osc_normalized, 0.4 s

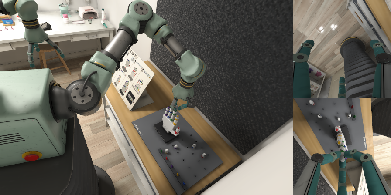R 106 -613 248, 1 1 -100, 55 84 1, 9, tips 0 -12 145, 12 7 144, -10 7 144. L 482 -14 337, 0 0 -100, 0 -100 0, 142, tips 0 82 147, 71 -41 147, -71 -41 147. Base. Camera -326 -276 820, 65 -26 -71, -26 -96 11

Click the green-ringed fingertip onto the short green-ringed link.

[-0.008, -0.007, -0.015, -0.007, 0.028, 0.002, 0.55, 0.000, 0.000, 0.000, 0.000, 0.000, 0.000, 0.000, 0.000, 0.000, -0.001, 0.003, 0.001, 0.000, 0.000, 0.000, -1.00, 0.000, 0.000, 0.000, 0.000, 0.000, 0.000, 0.000, 0.000, 0.000, 0.000, 0.000, 0.000]
